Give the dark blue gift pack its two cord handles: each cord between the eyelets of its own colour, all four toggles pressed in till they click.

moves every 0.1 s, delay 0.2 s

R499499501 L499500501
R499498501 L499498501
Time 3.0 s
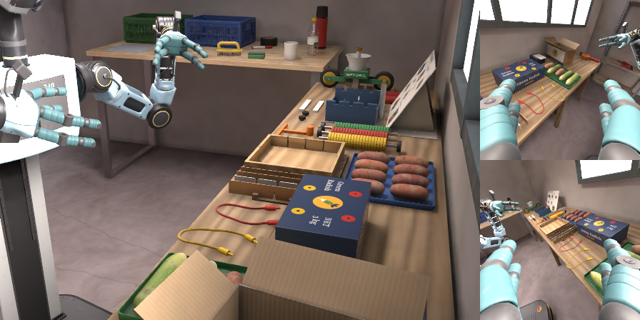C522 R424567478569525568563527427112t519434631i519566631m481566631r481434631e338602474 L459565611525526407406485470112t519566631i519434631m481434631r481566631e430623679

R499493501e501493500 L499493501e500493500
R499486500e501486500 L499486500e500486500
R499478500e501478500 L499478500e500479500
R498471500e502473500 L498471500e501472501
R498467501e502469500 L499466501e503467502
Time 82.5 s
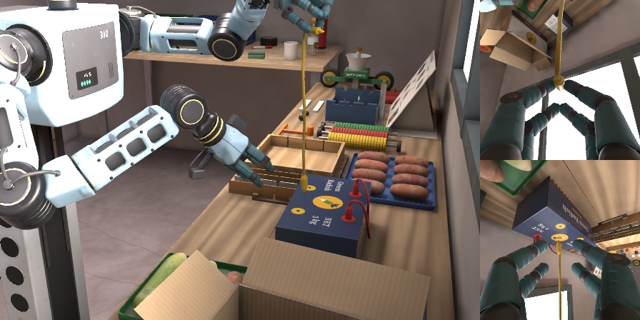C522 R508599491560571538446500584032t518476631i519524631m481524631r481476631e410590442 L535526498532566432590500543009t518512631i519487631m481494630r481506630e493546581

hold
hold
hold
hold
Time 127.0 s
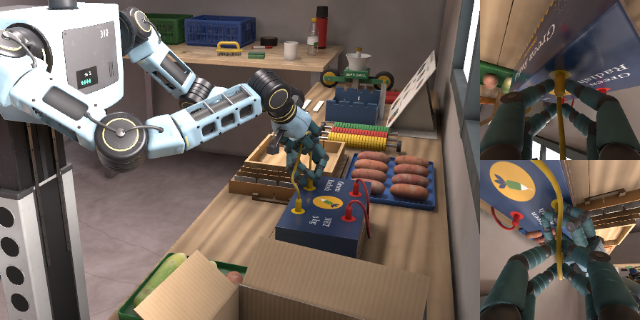C522 R538600533543571556421500561000t519495629i519504631m481505630r481496630e445578473 L544623536522571433595500532011t518513630i519486632m481491630r481508630e470595618

Lt500509501i500492500m500489501
Lt500502501i500497500
hold
Lt500498500r500500501
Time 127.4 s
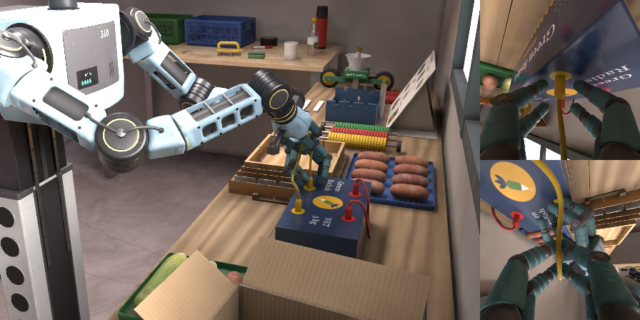C522 R538600533543571556421500561000t519495629i519504631m481505630r481496630e445578473 L544623535522571433595500532033t518525631i519476631m481476631r481524631e470595617

L497497504m500501500
L494494512
R496501497 L491490520r500499500
R493504493499500501500 L489487527
R490506488 L488482530m500501500r500499500
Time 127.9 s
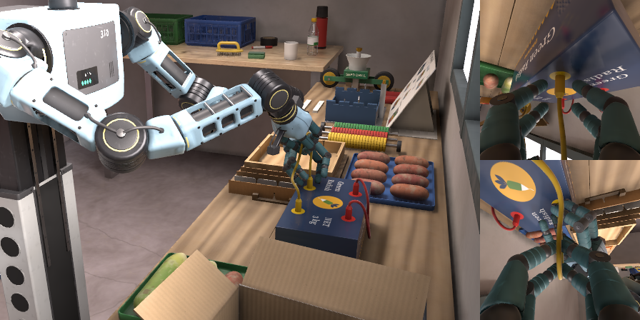C522 R538600532543571556421500561000t519495629i519504631m481505630r481496630e445578473 L543622537523571433595500532031t518523631i519476631m481476631r481525631e470595619

R488508485498500502500 L487478531
R487510482498500502500 L487473531r500499500
R487510482498500502500 L487469531
R487510483498500501500t500520488i500467475m500469477r500530477 L488469528
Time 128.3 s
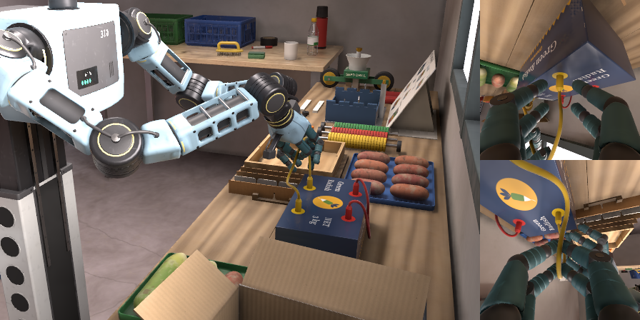C522 R535602529542572555421500561000t519495629i519504631m481505630r481496630e443580470 L540616547523571433595500532031t518523631i519476631m481477631r481524631e466594627

R488509485498499501500t500504497i500488491m500489492r500511492 L490473523
R491506488t500485501i500513499m500513500r500487500 L493481515
R494504493499500501500t500480501i500521500m500520501r500479501 L496489508
Rt500483502i500521502m500519502
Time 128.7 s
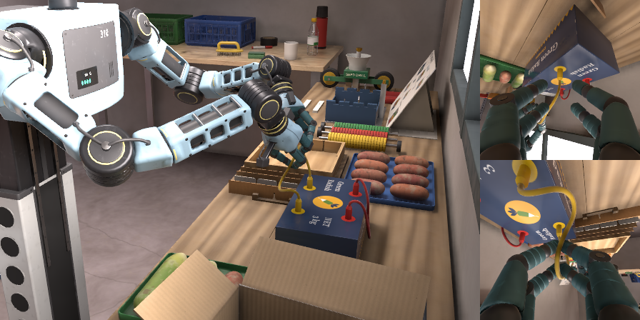C522 R531605524541574553421500561000t519493629i519504630m481505630r481495630e440582466 L536607556523571433595500532031t518523631i519476631m481477631r481523631e464590636

hold
R497499497
R495499494
R492499490i500501500
